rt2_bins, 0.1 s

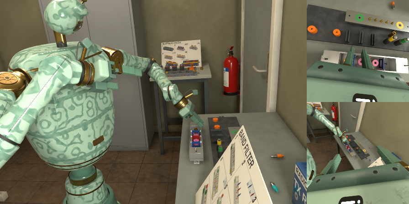R 377 -51 1277, 25 90 -36, 90 -8 43, 110. L 404 424 928, 60 22 -77, 34 -94 -1, 22. Camera 879 -628 1469, -54 77 -34, 83 54 -10

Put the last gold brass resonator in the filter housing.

0 128 128 128 128 128 128 0 144 119 129 125 137 116 204
